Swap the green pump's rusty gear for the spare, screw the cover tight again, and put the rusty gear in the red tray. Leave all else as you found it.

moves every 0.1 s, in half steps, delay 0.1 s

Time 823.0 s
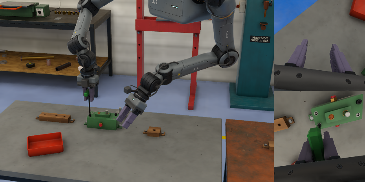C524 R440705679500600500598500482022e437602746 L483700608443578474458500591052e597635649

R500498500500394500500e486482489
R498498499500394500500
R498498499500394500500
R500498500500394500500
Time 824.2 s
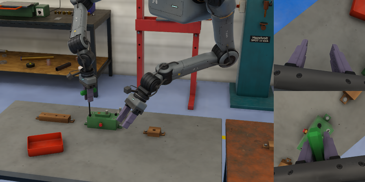C524 R440705679500600500435500576022e430592739 L483700608443578474458500591052e596635649

R500498500500394500500e489482484
R500498500500396500500
R500498500500394500500
R500498500500394500500
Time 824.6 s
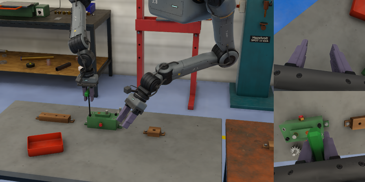C524 R440705679500600500400500505022e428589736 L483700608443578474458500591052e596635649

R500498500500394500500
R500498500500394500500e489480479
R500500500500398500500
R500500500500418500500
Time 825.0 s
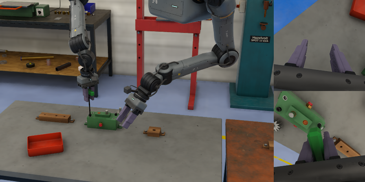C524 R440705679500600500428500431022e426585733 L483700608443578474458500591052e596635649

R500498500500442500500
R500498500500468500500
hold
hold
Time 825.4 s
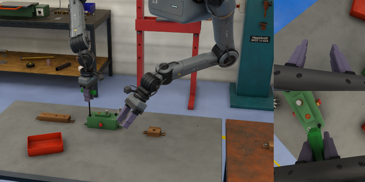C524 R440705679500600500458500409022e425583731 L483700608443578474458500591052e596635649

R500500500500500500500
R500498500
R500488500
R500476500500504500500
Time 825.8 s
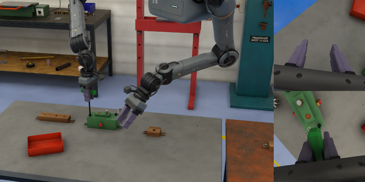C524 R440705679500600500458500409022e424583731 L483700608443578474458500591052e596635649

R500468500500524500500
R503464499500548500500
R511468502500576500500
R520474502500596500500e504500516
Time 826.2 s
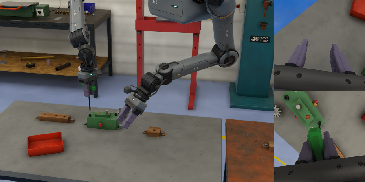C524 R440698679500600500436500423022e424581734 L483700608443578474458500591052e596635649

R528484503500606500500e506508510
R531494502500608500500e507516511
R535500504500608500500e508520510
R536500503500608500500
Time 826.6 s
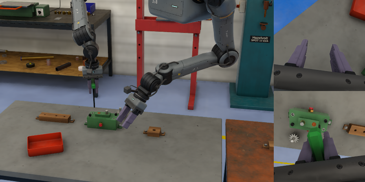C524 R447695680500600500400500494022e426582737 L483700608443578474458500591052e596635649

R536498503500608500500
R535500504500610500500
R533500503500608500500
R533500503500608500500e508518502
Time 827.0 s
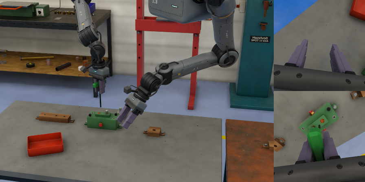C524 R455695680500600500429500570022e428587740 L483700608443578474458500591052e596635649

R535498504500608500500e506516501
R535498504500608500500e508520502
R536500503500608500500e510522503
R536500503500610500500e511522502
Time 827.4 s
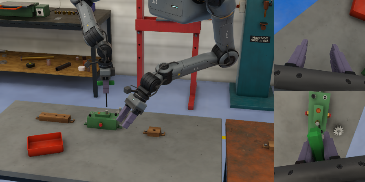C524 R462695681500600500503500600022e430592740 L483700608443578474458500591052e596635649

R535502504500610500500
R533504503500608500500
R528508503501608498500
R522514502500608500500
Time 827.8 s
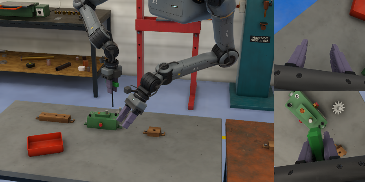C524 R470695682500600500576500565022e433597741 L483700608443578474458500591052e596635649

R513518501500608500500e513520505
R507520500500608500500e512518507
R502520501500608500500e514518511
R502520501500604500500e516518512
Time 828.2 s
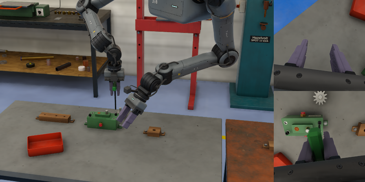C524 R472700682500600500599500487022e436603742 L483700608443578474458500591052e596635649

R500518500500586500500e513514510
R499514497500562500500
R498508499500532500500
hold
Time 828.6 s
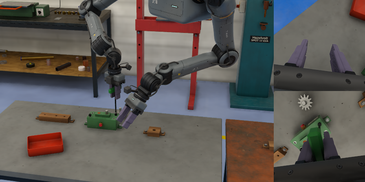C524 R472704682500600500576500435022e439606744 L483700608443578474458500591052e596635649

hold
hold
R502504501
R500508500
R500508500
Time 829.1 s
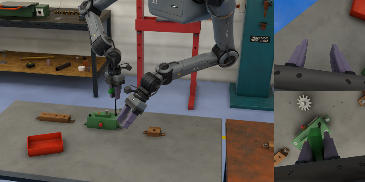C524 R472704682500600500575500434022e440606744 L483700608443578474458500591052e596635649

R500506500
R500506500
R500506500
R500504500500500500500
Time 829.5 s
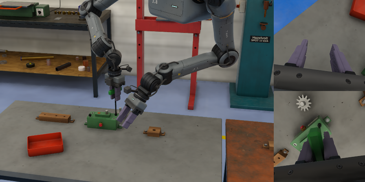C524 R472706682500600500575500434022e440607744 L483700608443578474458500591052e596635649

hold
hold
R500500500500478500500
R500500500500452500500
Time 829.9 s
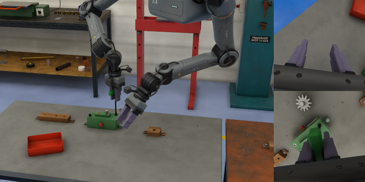C524 R472706682500600500575500434022e440607744 L483700608443578474458500591052e596635649

R500498500500426500500
R500498500500404500500e483484485
R500498500500394500500
R500498500500394500500
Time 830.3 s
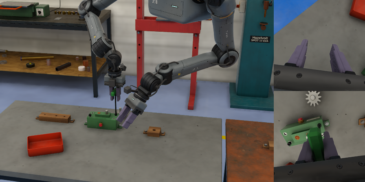C524 R472706682500600500598500482022e438605742 L483700608443578474458500591052e596635649

R500498500500394500500e484484484
R500498500500394500500
R500498500500394500500
R500498500500394500500e484484479
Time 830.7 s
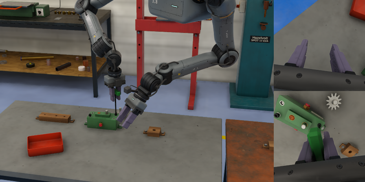C524 R472706682500600500580500560022e435602739 L483700608443578474458500591052e596635649

R500498500500394500500
R500498500500394500500
R500500500500396500500e484482476
R500500500500394500500
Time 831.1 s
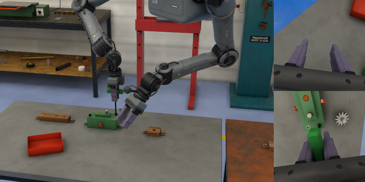C524 R472706682500600500511500599022e432599735 L483700608443578474458500591052e596635649

R500498500500394500500
R500498500500394500500
R500498500500394500500e486480468
R500500500500394500500e492488482
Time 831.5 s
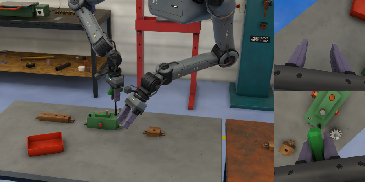C524 R472706682500600500435500576022e429595729 L483700608443578474458500591052e597635649

R500498500500394500500e499496495
R500498500500394500500e502502501
R500500500500394500500e502504504
R500500500500394500500e500500500
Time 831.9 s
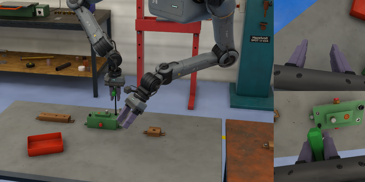C524 R472706682500600500400500505022e428593727 L483700608443578474458500591052e596635649

R500500500500394500500e498498499
R500500500500398500500e498498496
R500500500500418500500
R500498500500440500500
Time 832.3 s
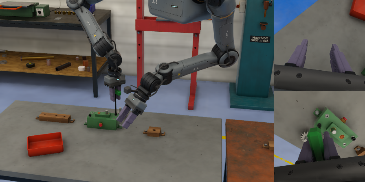C524 R472706682500600500427500432022e427593726 L483700608443578474458500591052e596635649

R500492500500468500500
R500488500500494500500
R500490500500522500500
R500494500500546500500
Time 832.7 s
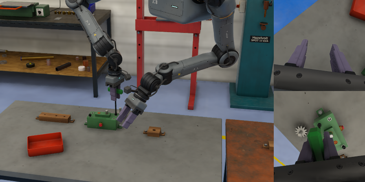C524 R473705682500600500448500414022e426591725 L483700608443578474458500591052e597635649

R500498500500574500500
R499500502500596500500
R499500502500604500500
R500500500500606500500
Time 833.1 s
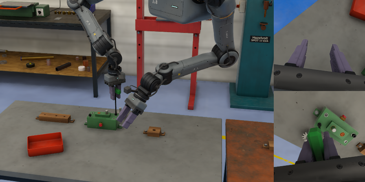C524 R472704682500600500412500453022e428594729 L483700608443578474458500591052e597635649

R498500499500606500500
R500500500500604500500e511512516
R500498500500604500500
R500498500500606500500
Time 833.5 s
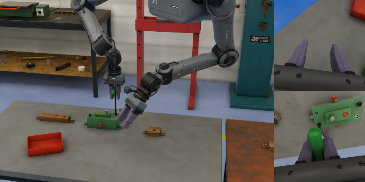C524 R472704682500600500405500532022e431598735 L483700609443578474458500591052e597635649

R499500502502606501500
R500500500500606500500
R501500498500606500500
R502500501500606500500e510510511
